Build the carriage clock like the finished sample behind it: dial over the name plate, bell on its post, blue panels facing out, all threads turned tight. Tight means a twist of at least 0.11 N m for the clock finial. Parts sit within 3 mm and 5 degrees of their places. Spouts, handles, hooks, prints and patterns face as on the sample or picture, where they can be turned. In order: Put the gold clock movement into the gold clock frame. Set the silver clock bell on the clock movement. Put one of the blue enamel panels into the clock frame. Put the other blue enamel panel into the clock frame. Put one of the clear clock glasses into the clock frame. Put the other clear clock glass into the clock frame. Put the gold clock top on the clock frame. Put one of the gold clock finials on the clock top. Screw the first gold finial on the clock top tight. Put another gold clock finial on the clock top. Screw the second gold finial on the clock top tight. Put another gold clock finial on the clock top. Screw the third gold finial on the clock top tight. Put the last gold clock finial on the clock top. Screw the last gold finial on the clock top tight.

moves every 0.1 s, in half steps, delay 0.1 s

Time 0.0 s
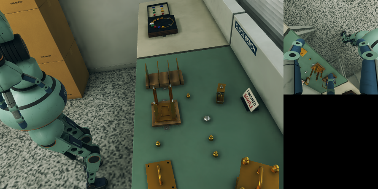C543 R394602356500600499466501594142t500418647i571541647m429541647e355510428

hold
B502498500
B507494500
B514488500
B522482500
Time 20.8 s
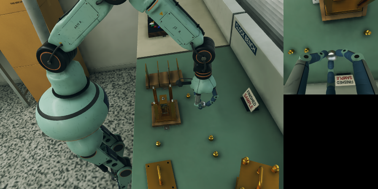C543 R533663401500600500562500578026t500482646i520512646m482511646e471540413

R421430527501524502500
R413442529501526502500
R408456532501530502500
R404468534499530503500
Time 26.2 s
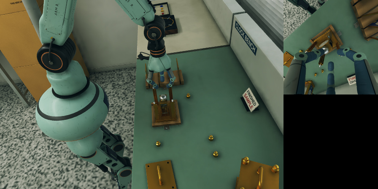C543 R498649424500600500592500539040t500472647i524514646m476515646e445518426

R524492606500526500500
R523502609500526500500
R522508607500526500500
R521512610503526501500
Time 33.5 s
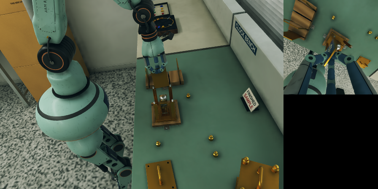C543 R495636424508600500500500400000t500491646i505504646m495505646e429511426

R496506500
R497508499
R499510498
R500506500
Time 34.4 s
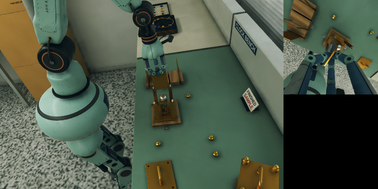C543 R494638424508600500500500400000t500491646i505504646m495505646e432512426

R512532498500502512500
R511542499499502510500
R506556499
R503562501
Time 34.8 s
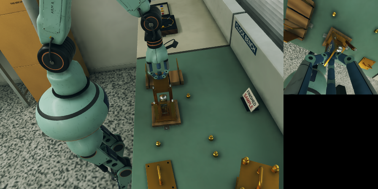C543 R496646424500600500498500400000t500491646i505504646m495505646e443517426

R500562500
R500556500
R500542500
R500530500
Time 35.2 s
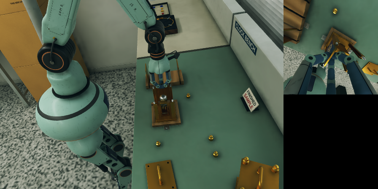C543 R496659424500600499498499400000t500491646i505504646m495505646e453523426

R500518500
R500510500
R500504500
hold
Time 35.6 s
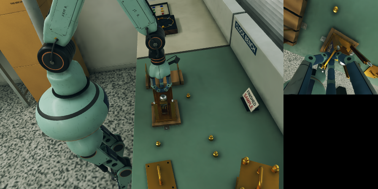C543 R496662424500600500498500400000t500491646i505504646m495505645e454524426

hold
hold
hold
R500500500
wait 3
R500500500
hold
Rm526483477
Ri475483477m525483477
Rt500517490i482488485m518487485
Rt500505497i496496496m504496496
Rt500499500i504501500m496501500
Rt500497500i506502500m494502500
Rt500495500i508503501m491503501
Rt500492500i510504501m489504501
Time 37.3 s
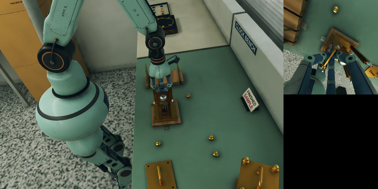C543 R496662424500600499498499400007t500487647i509506645m492506645e454524426

hold
Rt500497500i504502501m496502501
R500496500i501500500
R500478500
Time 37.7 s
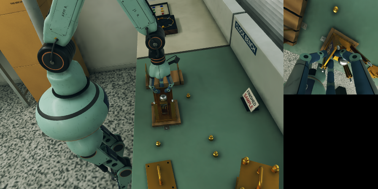C543 R496662424500600499498499400023t500481647i518510647m483510647e454524426

R499460503500496500500
R495454515500486500500i499500500
R488456535501468502500m501499500
R478466563501442502500i499500500
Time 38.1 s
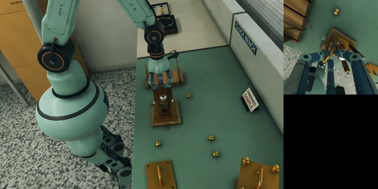C543 R496654426500600500506499400023t500481647i517509646m483510647e446519428

R471478586501420502500i499500500
R469490598501410502500m501500500
R469498598503408501500
R467504599503406501500
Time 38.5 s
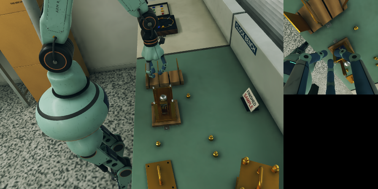C543 R489650445500600499561500421021t500481647i516509646m484509647e440516436

R465506600503408501500
R468512597503412501500
R472516588503418501500
R478518563501440502500
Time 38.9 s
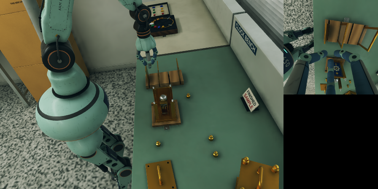C543 R482652466500600500597500476021t500481647i516509646m484509647e439517445

R486518540501464502500
R494516517503484501500
R499514505
R500508500
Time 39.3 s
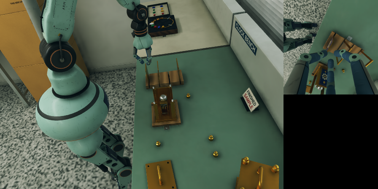C543 R479655473500600500600500500021t500481647i516509646m484509647e441519448

R502502499500500500500
hold
R500500500
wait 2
R496516500t500496500i504502500m496502500
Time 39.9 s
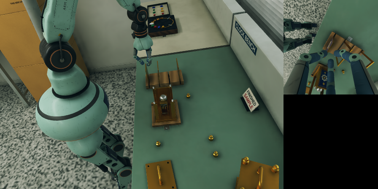C543 R479656473499600500600501500021t500481647i516509646m484509647e441520448

R493530500499500498500
R496536500
R498532501
R500524500
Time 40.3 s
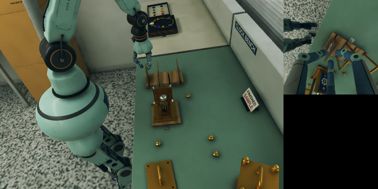C543 R479663473500600500600500500029t500477647i520511646m481511647e445523452

R499514498
hold
hold
R500500500
hold
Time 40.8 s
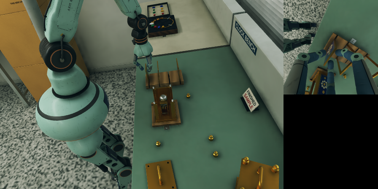C543 R478665473500600500600500500029t500477647i520511646m480511647e447524452

hold
Rt500505500i496498500m505497500
hold
Rt500505500i496498500m505497500
Rt500505500i496498500m505497500
Rt500505500i496498500m505497500
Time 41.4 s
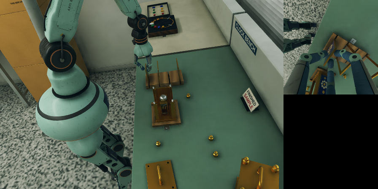C543 R478665473500600500600500500018t500483647i516509647m486508647e447524452

Rt500505500i496498500m505497500
Rt500505500i496497500m506497499
Rt500505500i496497500m506497499
Rt500501500i496497500m501499500
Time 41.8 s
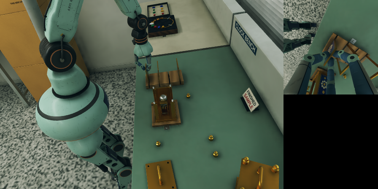C543 R478665473500600500600500500008t500488647i512507647m491506647e447524452

Ri495497500
Ri495497499
Rt500500499i494497499
Rt500506497i494496496m507495496
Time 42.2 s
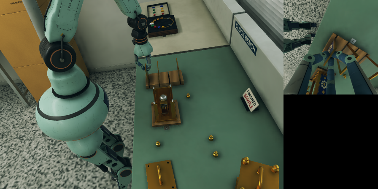C543 R478665473500600500600500500005t500487647i507505647m491506647e447524452

Rt500516492i484490489m518489488
Rt500524486i476485480m527484479
Rt500525484i473484476m528483476
R500490500
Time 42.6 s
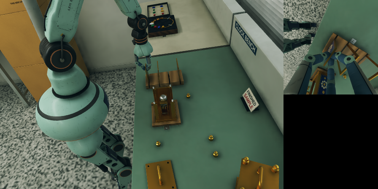C543 R478665473500600500600500500000t500490646i505504646m495504646e447524452

R500476500
R501452495500498500500
R505426488500492500500
R509412467501480502500
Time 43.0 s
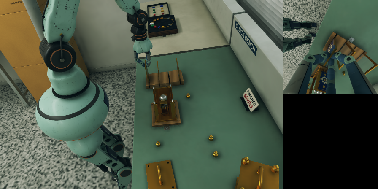C543 R479655472500600500600500502000t500490646i505504646m495504646e440519447

R517414442499464503500
R523424420500450504500
R525434407500442504500
R528444399500436504500
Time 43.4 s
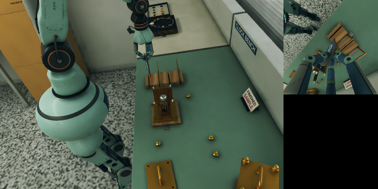C543 R483638456498600501593501535000t500490646i505504646m495504646e429512435

R530452395500434504500
R531460393502432503500
R530466391502430503500
R531472388502430503500t500523485
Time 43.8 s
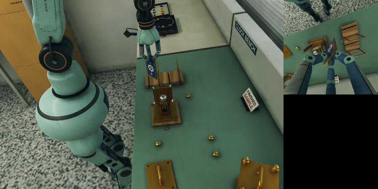C543 R490629433496600502564502577000t500490646i505504646m495504646e426510428

R532480387502430503500
R532488390502432503500
R531498393502432503500
R524510413501444502500
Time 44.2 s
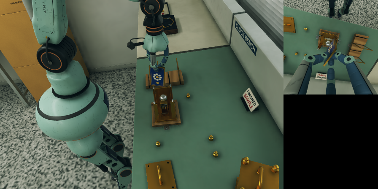C543 R496625410493600502519500598000t500490646i505504646m495504646e432512422

R516522443500464500500
R508526470500480500500
R505520488
R502512496
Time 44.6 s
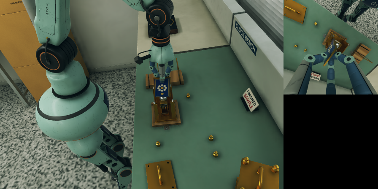C543 R498630402492600501501499600000t500490646i505504646m495504646e437514418

hold
hold
hold
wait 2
R500508500
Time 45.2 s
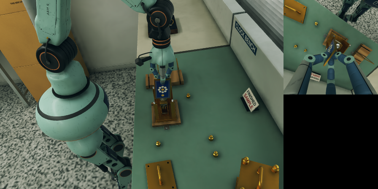C543 R498631401492600501501500600000t500490646i505504646m495504646e437514418

R500516500
R500518500
R499516498
R499514498
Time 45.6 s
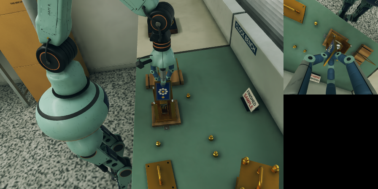C543 R498634401492600501501500600000t500490646i505504646m495504646e440515418

R500512500
R503508501
R503506501
R503508501
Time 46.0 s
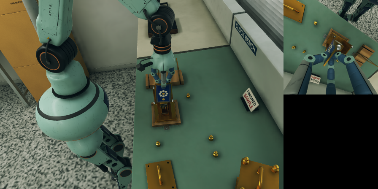C543 R499636401492600501501500600000t500490646i505504646m495504646e441516418

R500510500
hold
R500502500
R500500500
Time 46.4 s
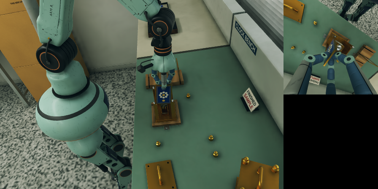C543 R499638401492600500501500600000t500490646i505504646m495504646e442517417

hold
R500500500
R494508501499498494500
R488520502497498490500
R486530503496498489500
R489542504496498489500
